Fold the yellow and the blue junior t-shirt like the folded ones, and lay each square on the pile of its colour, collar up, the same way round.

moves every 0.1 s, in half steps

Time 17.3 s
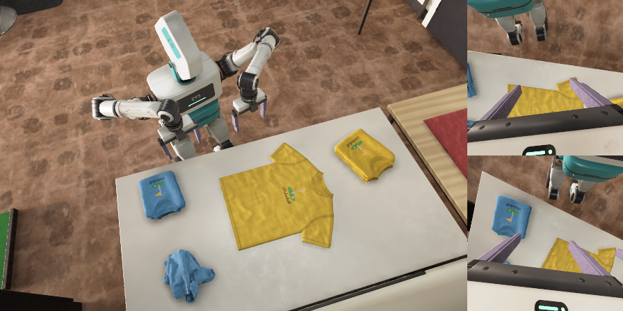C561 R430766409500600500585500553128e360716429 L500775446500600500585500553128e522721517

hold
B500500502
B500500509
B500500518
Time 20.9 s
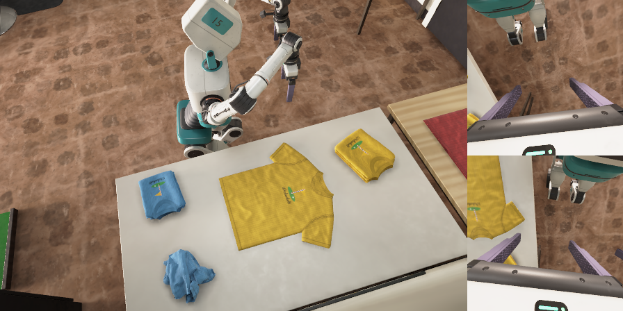C561 R546766486500600500490500600128e494716431 L543775564500600500490500599128e486721615

B561500501
B558500500
R500500500 B552500500
B544500500
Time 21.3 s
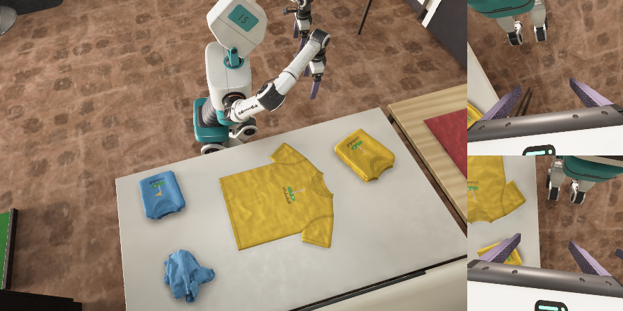C561 R571766488500600500490500600128e520716434 L568775567500600500490500599128e512721618

B534500500
B522500500
B510500500
B502500497
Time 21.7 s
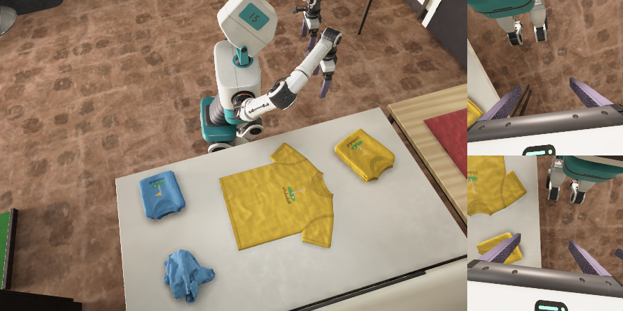C561 R580766489499600500490500600128e531716435 L576775568500600500490500599128e523721619

B500500491
B501500483
B503500475
R500500498 L502500498 B504500468
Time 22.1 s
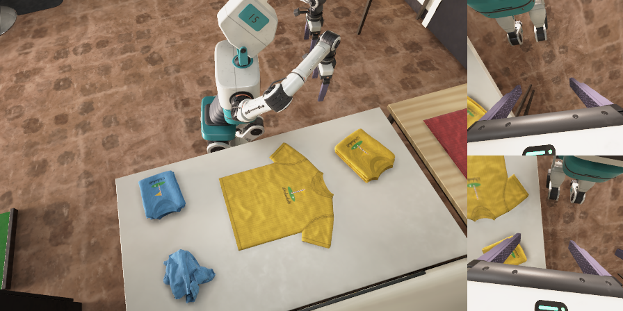C561 R578766483500600500496500600128e527716432 L579775562500600500496500600128e528721616

B505500462
B506500456
B507500449
B507500443
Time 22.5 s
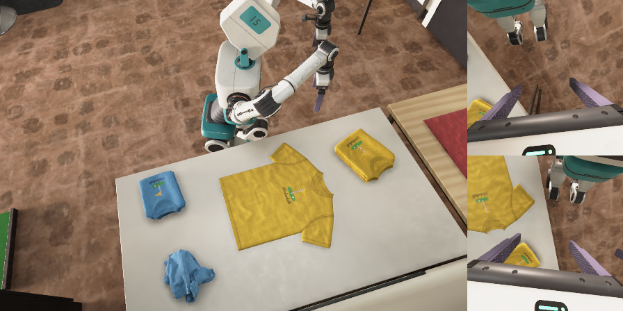C561 R573766468500600500511500599128e516716426 L587775546500600500511500599128e542721608

R500500498 B508499439
B508499434
L500500498 B509499430
B509500426
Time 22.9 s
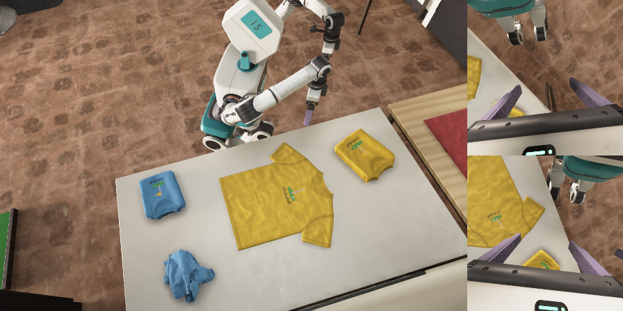C561 R563766449500600500531500595128e499717419 L592775522500600500531500595128e562721593

B509500424
B510499421
R498500500 B510499419
B510499418
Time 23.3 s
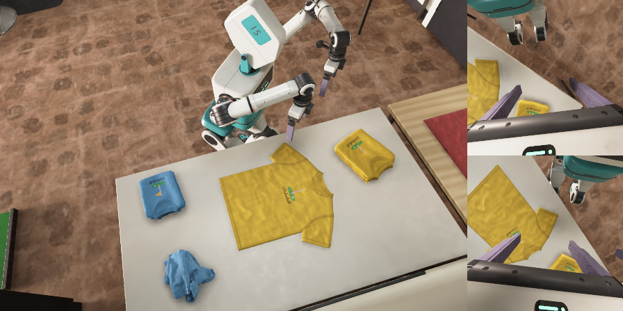C561 R546766429500600500554500584128e478717417 L593775493500600500553500585128e580721570

B510499418
B510499419
B510500420
B510500421
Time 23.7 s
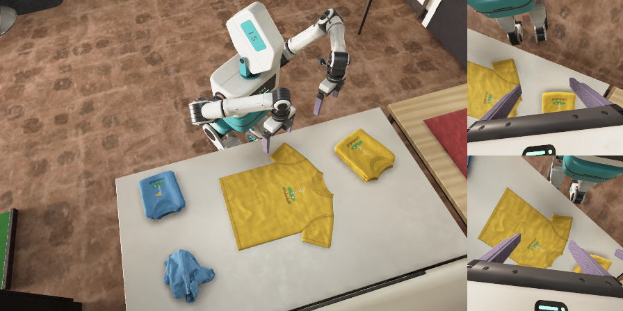C561 R525766414500600500573500568128e455717419 L586775465500600500573500569128e593721542

L500500500 B509499423
B509499427
B509499430
B508500434
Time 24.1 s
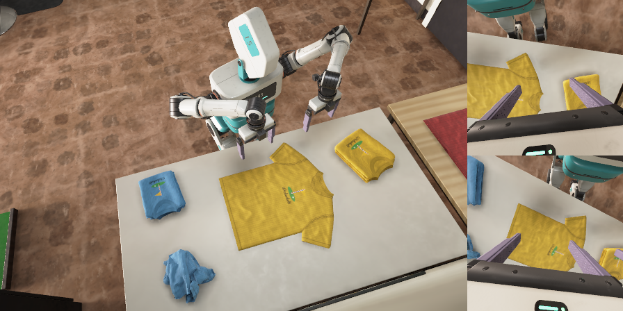C561 R503766406500600500586500550128e436717426 L574775441500600500586500550128e598721514

B507500439
B507500445
B506499450
L502500500 B505499456
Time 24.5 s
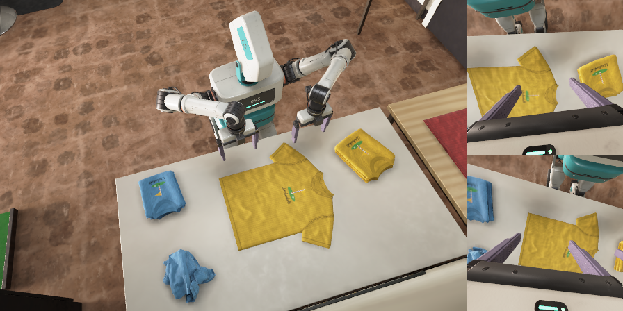C561 R486766403500600500594500535128e422717435 L561775426500600500594500535128e597721493

R500500500 B505500462
R502500500 B504500469
B503500476
L500500502 B502500483
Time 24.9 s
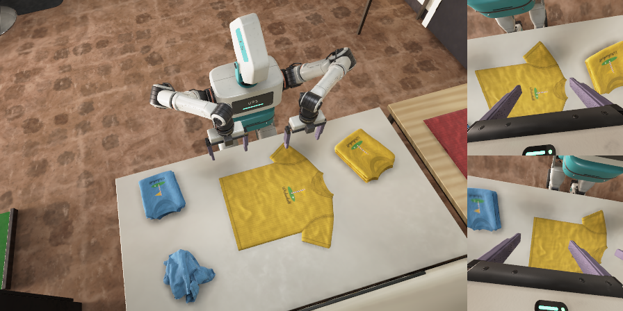C561 R477766402500600500596500527128e416717441 L554775419500600500596500527128e595721481

R502500500 L502500502 B501500491
hold
hold
hold
hold
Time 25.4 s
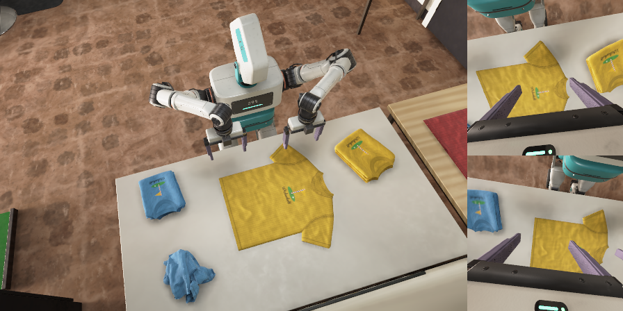C561 R476766402500600500597500526128e415717441 L553775418500600500597500526128e595721479

R500504492500504500500 L506504494500496500500
R500510482500508500493 L512508488500490500493
R502522466500516500500 L520514476500484500500
R502530452500524498486 L530520466500476500486
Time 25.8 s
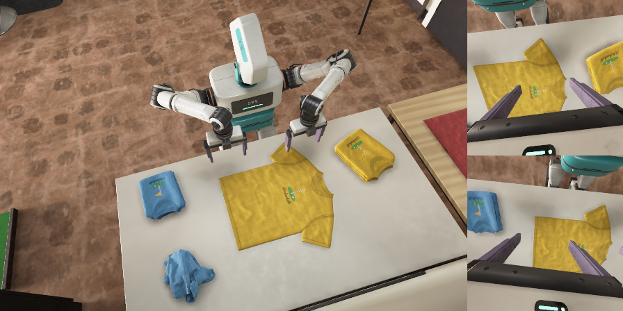C561 R476768398500600500598500519121e416717440 L556777415500600500594500533121e595722478

R502536442500530498500 L536526458498468500500
R502540434498534500493e514522466 L540530454498466500493
R502544436498536500500 L540532454498464502500
R502546438498536498494 L538532456498464502494
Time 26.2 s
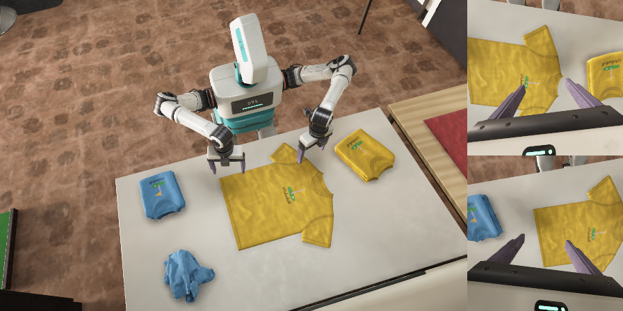C561 R476777385501600500600499494107e419722432 L564783405499600499583501556107e596725474

R502544440498536498500 L538534458498464500500e494512482
R502542442498536498493e516530468 L536534458498464500493
R502544444498534498500e514532466 L534534460498464500500
R502544446498534498493e514530470 L532536462498464500493
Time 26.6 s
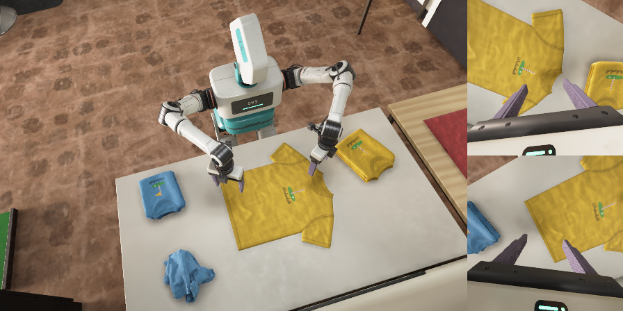C561 R477787372502600499594498467094e423728425 L572791396499600498564502577094e595729469

R504544450498536500500e516532470 L528536462498464500500e506530474
R504546452498536500493e514538470 L528538464498464500493e512540472
R504546454498534498500 L528540466498464500500
R504544456498534498493 L526538466498464500493
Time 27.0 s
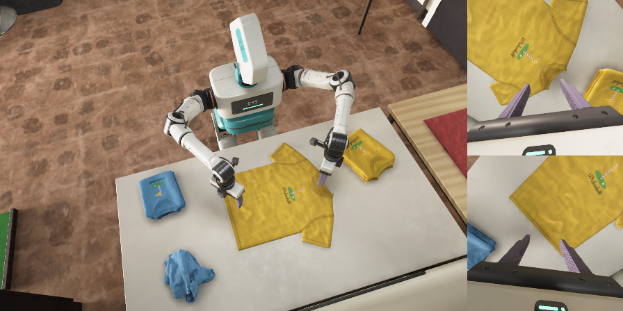C561 R477797361502600498582497442080e427736419 L578800388500600497540503592080e596736463

R504544460498536498500 L522538468498464500500
R504546462498536500493e516536478 L520540468498464500493
R504546462498534500500 L518540470498464500500
R504546464498534498493 L516540472498466500493e498530480
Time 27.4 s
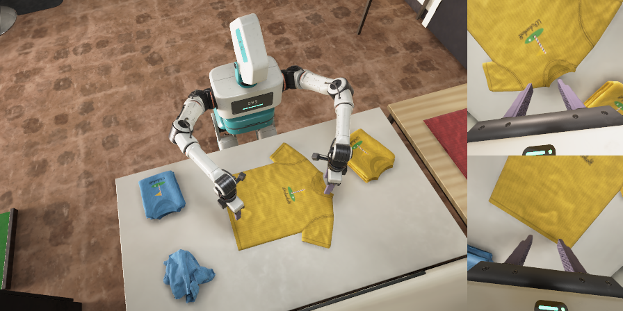C561 R478807352501600497563497422066e432743414 L583808381500600496513504599066e594741458

R506546468498536498500 L514542472498466500500e502538480
R508546472498536498495 L512542474498464500495e498534480
R506546472500532500500 L510542474498468500500e492530480
R506546474500526500500 L508542476500472500500
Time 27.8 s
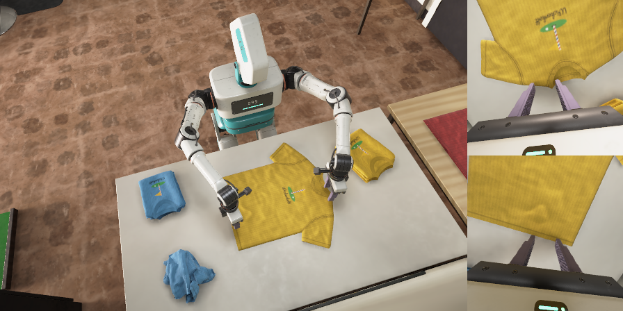C561 R479818345501600496540496408054e437749411 L586818375501600495487505599054e593749453

R506548478502518500500 L506546478502480502500
R506546480504512500500 L506546480504488502500
R506542484504508502500 L506542484504492500500
R504536488504506502500 L504538488504494500500
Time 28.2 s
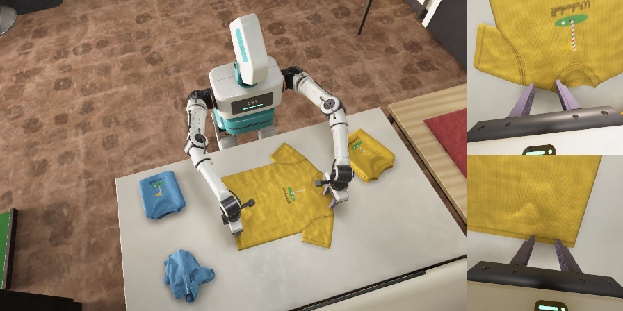C561 R481828341500600499530499405054e445758408 L587828371500600499475501597054e588757447

R502526492502506500500 L502526490502496500500
R502516494 L500516494
L502506498500498500500
hold
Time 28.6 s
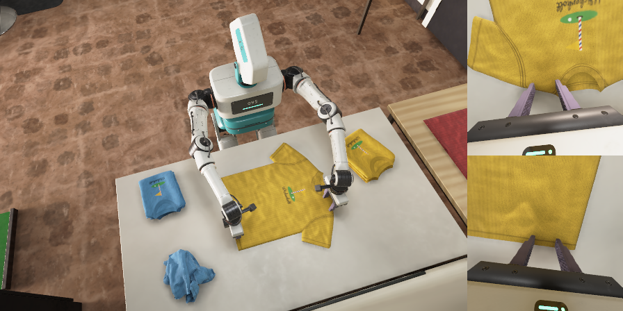C561 R481832340500600500527500404054e448762408 L587832370500600500473500596054e585761445

hold
hold
R500502500 L500500500
R500506500 L500502500
R500508500 L500504500
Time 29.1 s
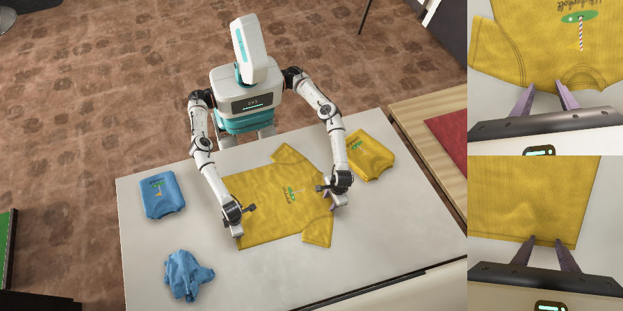C561 R481832340500600500527499404054e448762407 L587832370500600500473500596054e585761445

R500508500 L500504500
R500508500502500500497 L500504500
R500508500 L500504500
R500510500 L500506500
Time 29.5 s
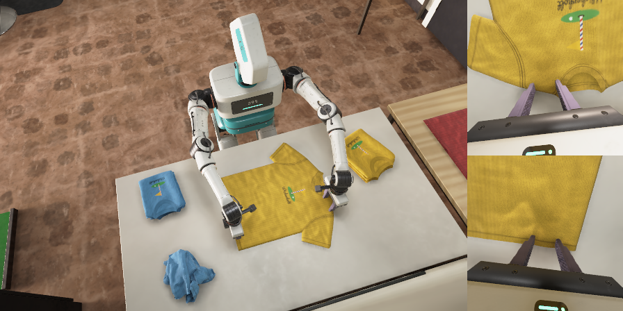C561 R481833340500600500527500404054e449764407 L587833370500600500473500596054e585762445

R500510500500500500496 L500506498500500500497
hold
L500504500
R500510500500500502494 L500506500500500500490
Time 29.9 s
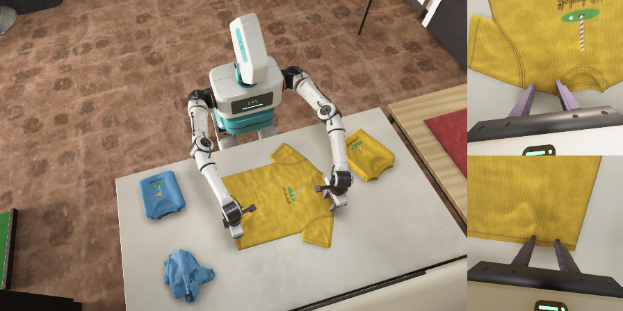C561 R481833340500600500527500404050e449763407 L587833370500600500473500596051e585762445

hold
L500506498
hold
R500510500500500500493 L500506498500500500493
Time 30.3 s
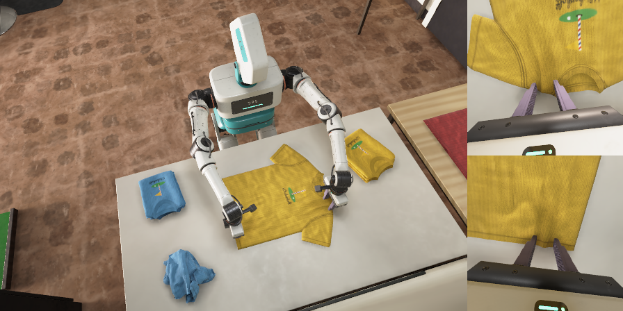C561 R481833340500600500527500404044e449763407 L587833370500600500473500596044e585762445

L500508498
hold
hold
hold
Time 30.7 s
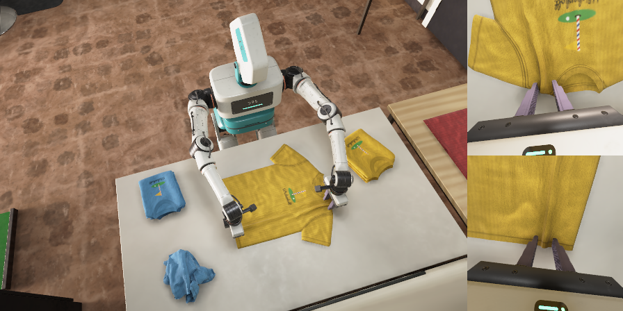C561 R481833340500600499527499404037e448763407 L587833370500600500473500596037e585762445

L500506498
R500512500
hold
L500508498
R500510500
hold
hold
hold
L500506498
hold
hold
L500508498
hold
R500512500
hold
hold
hold
hold
R500510500 L500506498
hold
L500508498
hold
hold
R500512500
hold
L500506498
hold
L500508498
R500510500
hold
hold
R500512500
hold
L500506498
hold
R500510500 L500508498
hold
hold
R500512500
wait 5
R500510500 L500506498
R500510500502500500492 L500506498500500500493
L500508498
R500512500 L500508498500500500493
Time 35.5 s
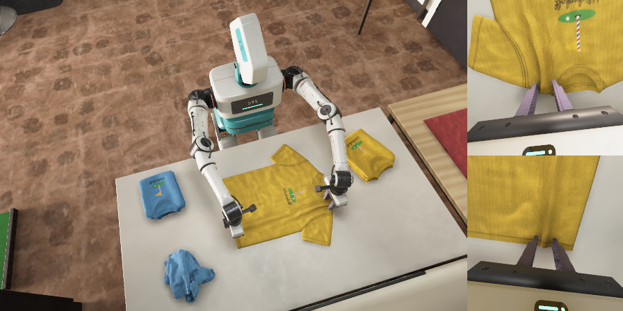C561 R481833340500600500527500404037e449763407 L587833370500600500472500596037e585762445

hold
hold
L500508498500500500497
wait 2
L500508498500500500509
